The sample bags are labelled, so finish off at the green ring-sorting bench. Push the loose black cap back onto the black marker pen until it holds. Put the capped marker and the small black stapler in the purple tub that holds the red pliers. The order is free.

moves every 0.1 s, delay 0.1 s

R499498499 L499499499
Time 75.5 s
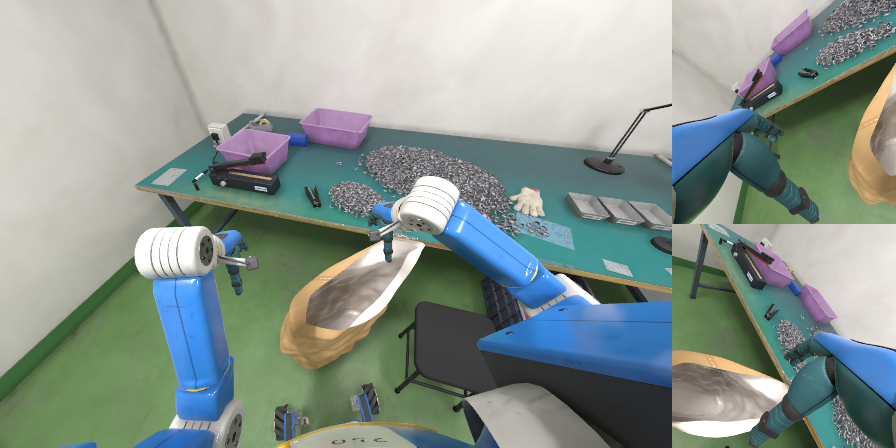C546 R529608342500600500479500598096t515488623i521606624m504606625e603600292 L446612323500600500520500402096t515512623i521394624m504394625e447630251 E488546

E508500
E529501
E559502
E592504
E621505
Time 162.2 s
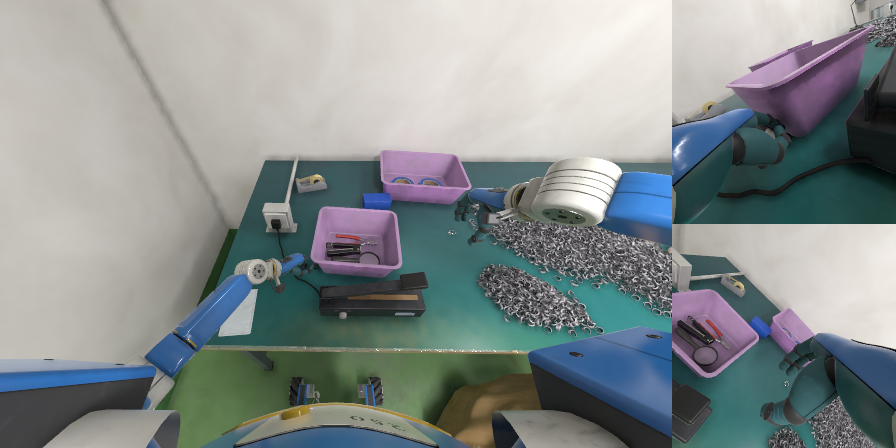C549 R576599333499600500500500600055t515512624i521581625m504582625e635535250 L475684348539592494454513412000t533422594i528391622m505459564e412623257 E500549

L504504500487501501500i502499499
L504505500490500501500i502499499
L502505500493500501500
L501505500
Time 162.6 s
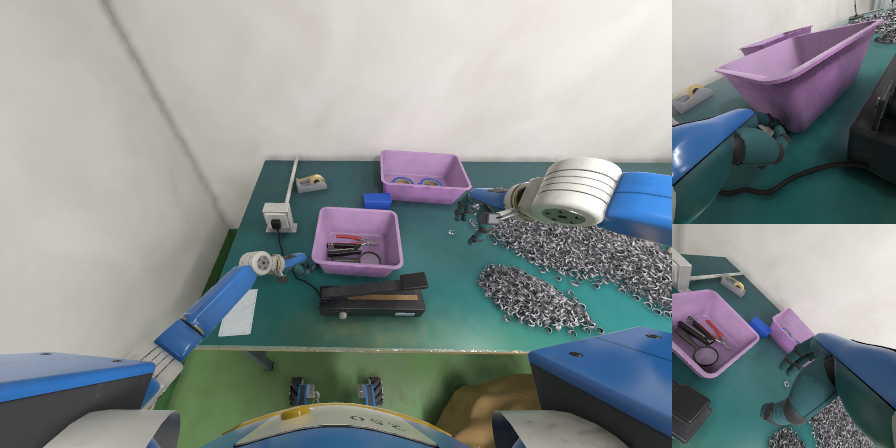C549 R576599333499600500500500600055t515512624i521581625m504582625e635535249 L476686347538590480454499411000t533422594i529390621m505459564e414622263 E500549

L501504503
L501502508
L501500515
L501499521i500499500
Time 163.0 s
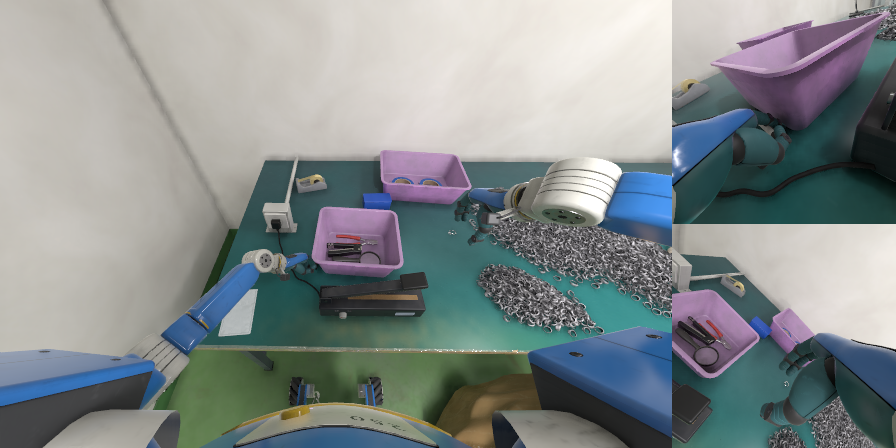C549 R576599333499600500500500600055t515512624i521581625m504582625e635535250 L477688350537590478453498412000t533422594i529390621m505459564e416622266 E500549

L501499524
L500498525
L500498524
L497498521i500501500
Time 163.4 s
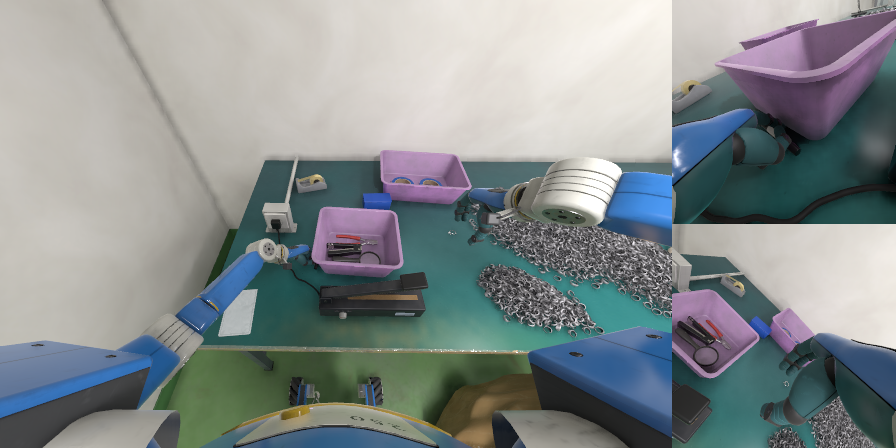C549 R576599333499600500500500600055t515512624i521581625m504582625e635535249 L477688359537590478453498412000t533422594i529389621m505459564e420619274 E500549

L496499518
L491499513
L488499508
L484499503
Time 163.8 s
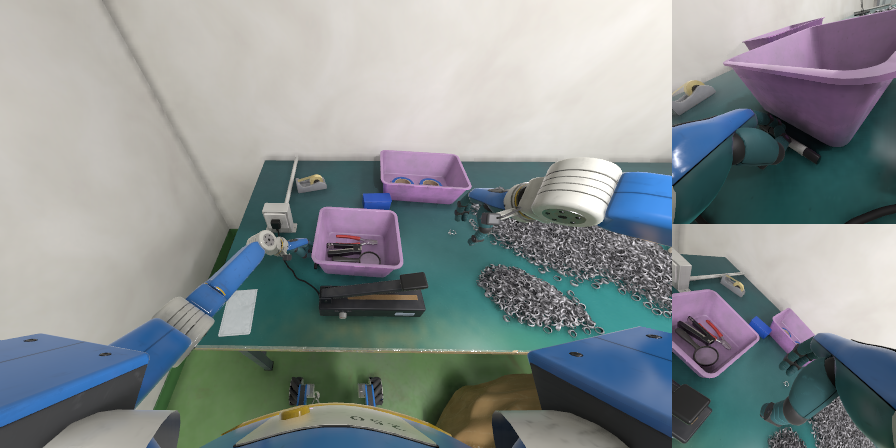C549 R576599333499600500500500600055t515512624i521581625m504582625e634535249 L475688366537590478453498412000t533422594i529390621m505459564e424616281 E500549

L483499500
L481499499
L480499498
L480499497
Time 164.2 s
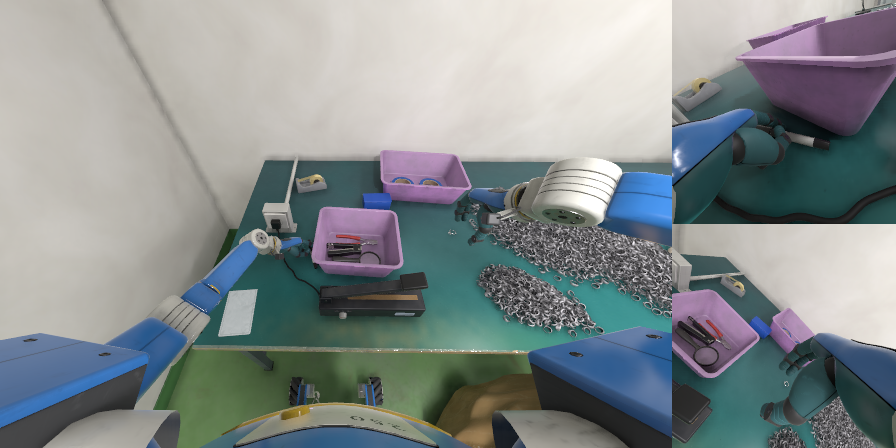C549 R576599333499600500500500600055t515512624i521581625m504582625e634535249 L468688367537590478453498412000t533422594i529390621m505459564e423615282 E500549

L481499497
L481498497
L482498498
L484498498
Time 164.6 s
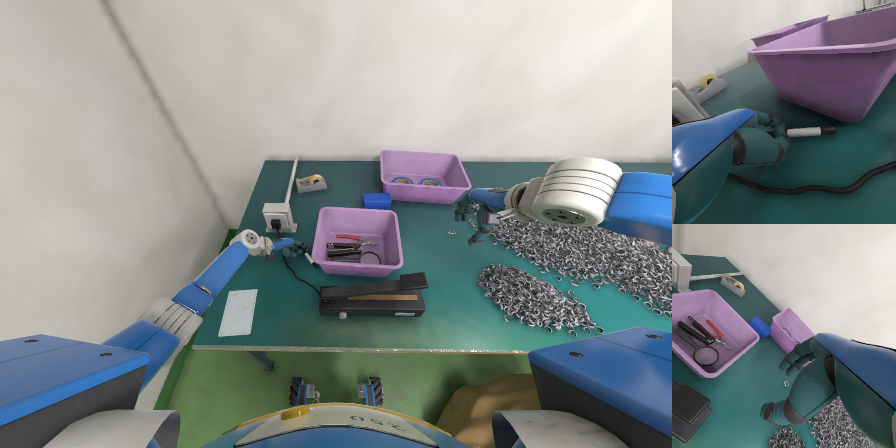C549 R576599333499600500500500600055t515512624i521581625m504582625e635535249 L461688366537590478453498412000t533422594i529390621m505459564e420615281 E500549

L486498498
L488498498
L491499498
L495499499
